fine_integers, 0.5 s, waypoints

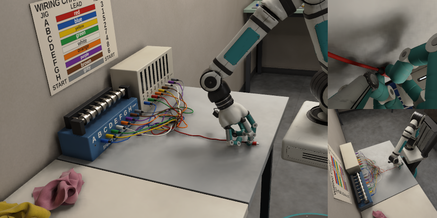R 279 201 8, -50 -6 -86, -86 -10 50, 19, tips 0 28 100, 26 -8 108, 11 4 140, -11 6 141, -26 -9 108. Camera -70 1227 666, 50 -75 -43, -85 -52 -8
27875,20073,832,20215,-18008,-4855,1886,0,2792,9982,2557,-795,10819,1089,432,14007,-1121,585,14075,-2616,-870,10829

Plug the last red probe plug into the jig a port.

28431,20379,3220,20097,-18711,-4654,433,0,2785,9989,2565,-794,10832,-610,257,13237,572,277,13231,-2599,-858,10884
